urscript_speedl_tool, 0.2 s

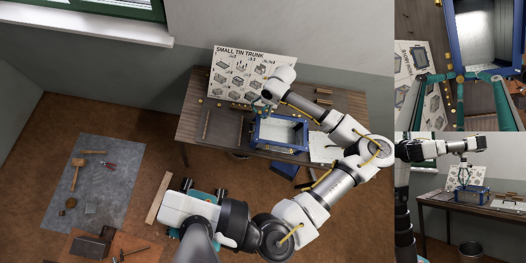R 324 913 460, 0 100 0, -76 0 -65, 26, tips 0 -20 199, 17 10 199, -16 10 199. Base. Camera 1050, 0 93 36, 100 0 0

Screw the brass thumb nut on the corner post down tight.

speedl(in_tool([0.004, -0.003, 0.000, 0.00, 0.01, -2.12]), a=5)
rq_move(218)
set_thumb([0.000, 0.000, 0.000])
set_index([0.000, 0.000, 0.000])
set_middle([0.000, 0.000, 0.000])
set_base([0.000, 0.000, 0.00])
